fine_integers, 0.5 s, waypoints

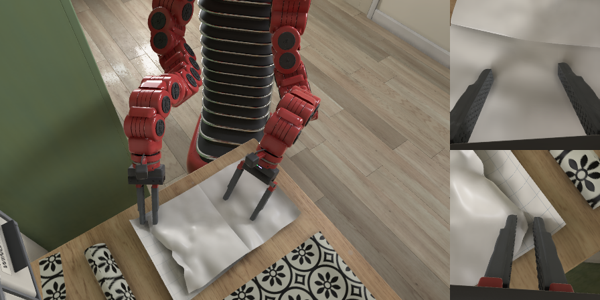R 768 -93 846, 64 10 -76, 19 -98 3, 20. L 675 123 815, 58 -32 -75, -48 -88 0, 80. Camera 1039 149 1595, -56 -11 -82, -19 98 0
76820,-9299,84604,-28985,-2959,-10633,1954,67482,12306,81541,26958,-6903,10241,7986

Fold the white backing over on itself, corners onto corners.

76897,-9276,84536,-28986,-2965,-10624,0,67479,12385,80844,27060,-7050,9953,8000
